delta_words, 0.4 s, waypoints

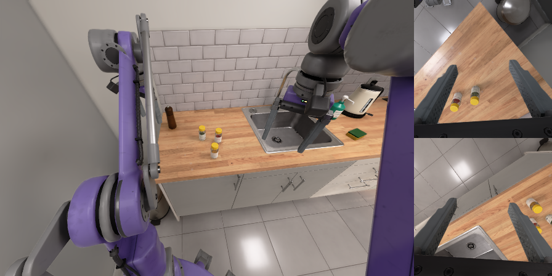R 202 265 254, 0 100 0, -86 0 52, 80. L -225 331 453, 0 100 0, -86 0 52, 80. Camera 1569, 0 71 71, 100 0 0

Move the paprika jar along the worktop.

R right 0 L right 108 down 67 away 64 tipaway 3 cw 4 tipright 2 close 12
